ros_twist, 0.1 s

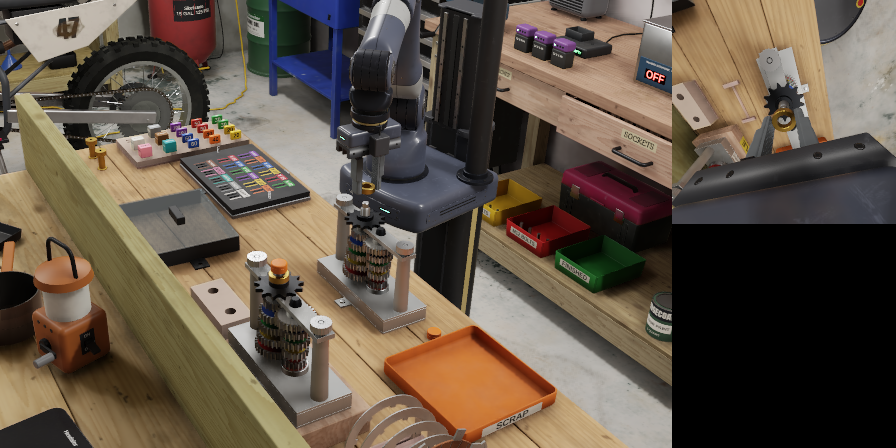R 446 298 232, 0 0 -100, -98 18 0, 31. Base. Camera 1464 1341 959, -59 -65 -49, -75 66 3

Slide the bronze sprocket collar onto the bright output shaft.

twist: {linear: {x: 0.001, y: 0.001, z: -0.030}, angular: {x: 0.00, y: 0.00, z: 0.00}}
gripper: {position: 0.000}
cmd_vel: {linear: {x: 0.000, y: 0.000}, angular: {z: 0.00}}
